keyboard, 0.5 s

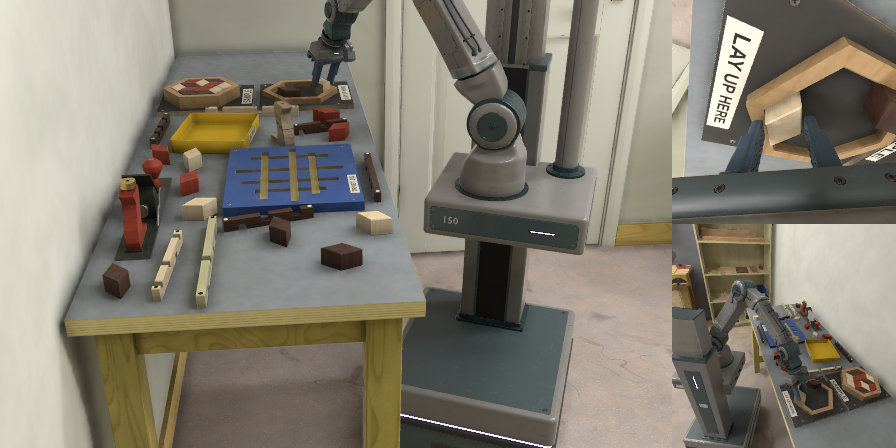R -46 599 2067, -24 91 35, -83 0 -56, 40. Base. Camera 648, -1 45 89, 100 2 0

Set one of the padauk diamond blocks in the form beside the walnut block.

> a2 r12 s2 z6
